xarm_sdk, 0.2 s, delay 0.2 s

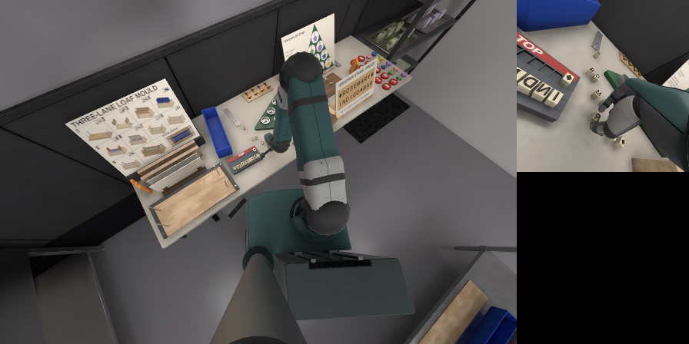R 498 82 28, 3 -8 -100, 96 27 0, 12, tips 15 28 124, 15 66 125, 6 44 74. Base. Head -3 68. Camera -3 170 893, 37 -2 -93, -5 -100 0
arm.set_servo_cartesian([497.7, 82.5, 27.8, 179.9, 5.0, 105.9])
arm.set_gripper_position(109)
arm.move_thumb(15.5, 27.7, 124.0)
arm.move_index(15.5, 66.2, 125.1)
arm.move_middle(6.3, 43.7, 73.5)
base.move(0.0, 0.0, 0.0)
head.move(-2.6, 68.0)

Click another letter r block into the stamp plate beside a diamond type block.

arm.set_servo_cartesian([498.3, 82.1, 23.0, 179.9, 5.0, 106.0])
arm.set_gripper_position(131)
arm.move_thumb(15.4, 25.6, 124.1)
arm.move_index(15.3, 67.6, 125.1)
arm.move_middle(6.1, 43.2, 74.0)
